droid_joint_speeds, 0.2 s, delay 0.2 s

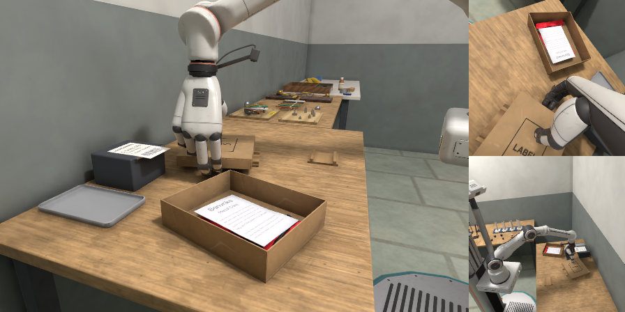R joints -32 56 62 -14 72 -109, 643 347 46, 26 -46 -85, -40 75 -53, 60, tips 21 26 177, 34 107 178, 9 107 178, -14 57 94, -30 55 85. Torso joints 500. Base. Camera 202 903 283, 54 -78 -33, -82 -57 1

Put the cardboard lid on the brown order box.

[0.07, -0.02, 0.03, -0.11, -0.02, -0.01, 0.56, 0.000, 0.000, 0.000, 0.000, 0.000, 0.000, 0.000, 0.000, 0.000, 0.000, 0.000, 0.000, 0.000, 0.000, 0.000, 0.000, 0.000, 0.000, 0.00]
